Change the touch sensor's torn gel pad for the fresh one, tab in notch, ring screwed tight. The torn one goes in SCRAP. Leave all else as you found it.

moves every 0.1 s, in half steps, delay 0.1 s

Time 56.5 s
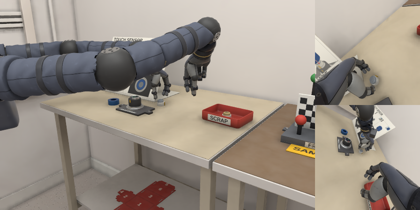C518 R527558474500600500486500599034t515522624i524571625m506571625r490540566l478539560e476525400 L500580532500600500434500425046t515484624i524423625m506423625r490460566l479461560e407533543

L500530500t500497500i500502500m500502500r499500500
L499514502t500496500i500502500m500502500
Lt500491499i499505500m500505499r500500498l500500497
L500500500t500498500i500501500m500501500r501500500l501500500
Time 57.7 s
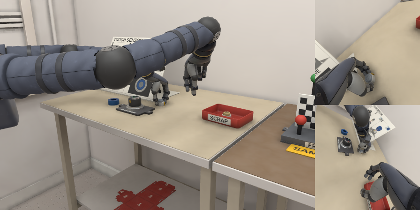C518 R527559474500600500486500599034t515522624i524571625m506571625r490540566l478539560e476526400 L500585532500600500434500425025t515474624i524433625m506433625r490460565l479461558e407536543

Lt501484496i499510498m500509497r500500497
Lr500500497l501500498
Lr500500497l501499498
Ll500500498
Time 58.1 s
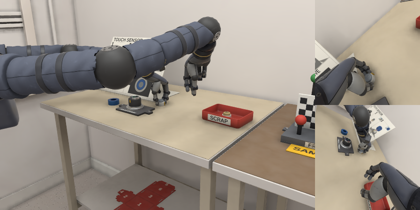C518 R527559474500600500486500599034t515522624i524571625m506571625r490540566l478539560e476526400 L500585532500600500434500425024t515473624i524434626m506434625r490460561l479461555e407536543

Lt502483495r500499497l500500498
L500496500
L500480500500504500500r500499498l500499498
L500462500500512500500
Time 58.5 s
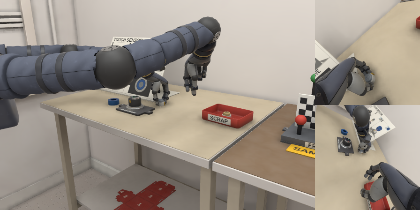C518 R527559474500600500486500599034t515522624i524571625m506571625r490540566l478539560e476526400 L500584532500600500433500426024t515473624i524434626m506434625r490459558l479460553e407535543

L497458501500528500500
L498462499500546500500i498509497r500499499l500499499
L493466497500560500500e474488550
L487466495500568500500e468488554
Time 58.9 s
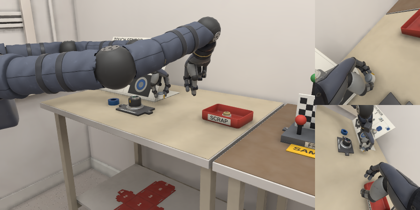C518 R527559474500600500486500599034t515522624i524571625m506571625r490540566l478539560e476526400 L499575532500600500413500451024t515473624i524434625m506434625r490458557l478459551e403532551

L478470489498570499500r499499499
L474478485498570499500
L468486483500570500500
L466494482500570500500
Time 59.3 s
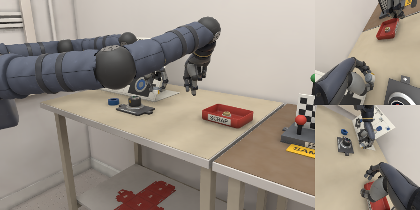C518 R526559474500600500486500599034t515522624i524571625m506571625r490540566l478539560e476526400 L494570529500600501400500502024t515473624i524434625m506434625r490458556l478459551e396533561

L466496482498570499500
L464496482499570502500
L464498482499570502500
L466498482500570500500e501514498
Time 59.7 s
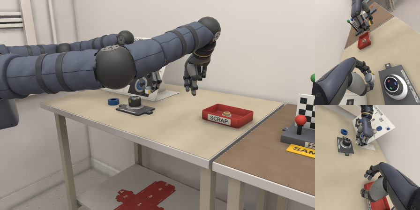C518 R526559474500600500486500599034t515522624i524571625m506571625r490540566l478539560e476526400 L486569525500600500415500552024t515473624i524434625m506434625r490458556l478459551e393537564

L468498483500566500500e505508493
L470496484499562502500e512502485
L474498485499554502500
L478498489500544500500
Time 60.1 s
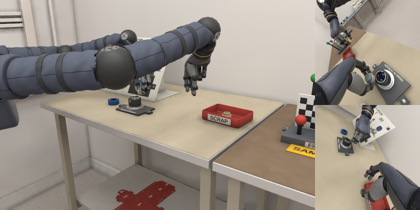C518 R527559474500600500486500599034t515522624i524571625m506571625r490540566l478539560e476526400 L480569521500600500447500585024t515473624i524434625m506434625r490458556l478459551e395538562

L480500490500534500500
L482498491500524500500
L480498490499516502500
L480498490
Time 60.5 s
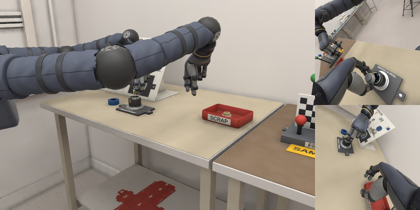C518 R527559474500600500486500599034t515522624i524571625m506571625r490540566l478539560e476526400 L475569519500600500465500594024t515473624i524434625m506434625r490458556l478459551e396539561

L487498495
L494500498500500500500
L498500499
hold
